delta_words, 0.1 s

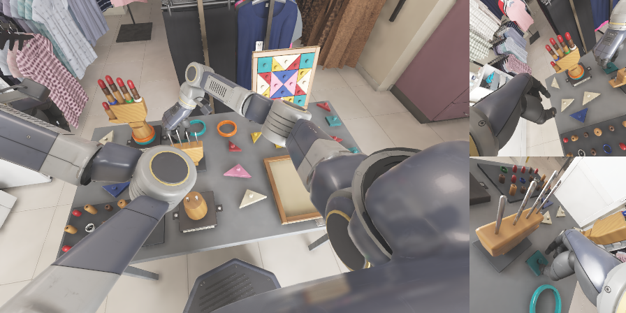R -196 568 473, 0 100 0, -89 0 -46, 14, tips 15 26 124, 15 67 126, 6 44 74, -10 40 66, -22 39 59. L -392 357 305, 0 100 0, 27 0 -96, 13, tips 15 -27 124, 15 -67 125, 6 -43 75, -10 -40 66, -21 -39 60. Base. Head -25 55. Camera 619, 0 82 57, 100 0 0

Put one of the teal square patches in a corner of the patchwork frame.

R down 6 open 1t500500500i500500500m500500501r500500500l500500500 L right 0 open 1t499500500i500500500m500500500r500500500l500500500
